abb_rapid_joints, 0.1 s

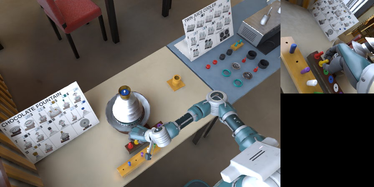R joints 70 21 -88 110 30 -72 65, 502 120 96, 13 3 -99, 86 49 13, 18, tips 15 30 124, 24 63 125, 6 64 125, -10 41 63, -22 40 57. Torso joints 606. Base. Camera 161 302 1222, 43 -28 -86, -59 -81 -3
MoveAbsJ [69.8,21.1,-87.8,110.5,29.9,-71.8,64.6], vmax, fine, tool0;
g_MoveTo 17.8;
Set_thumb [15.3,30.4,124.0];
Set_index [23.9,62.7,125.0];
Set_middle [6.0,63.8,124.9];
Set_ring [-10.1,41.1,62.7];
Set_little [-21.9,39.7,57.0];
Set_torso [605.5];
Set_base [0.0,0.0,0.0];

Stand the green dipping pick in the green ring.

MoveAbsJ [72.5,21.5,-84.6,114.2,33.4,-77.3,65.6], vmax, fine, tool0;
g_MoveTo 24.2;
Set_thumb [15.3,26.4,124.0];
Set_index [23.9,67.2,125.0];
Set_middle [6.0,67.3,124.9];
Set_ring [-10.1,41.2,63.9];
Set_little [-21.3,39.7,58.1];
Set_base [0.2,-0.1,0.0];
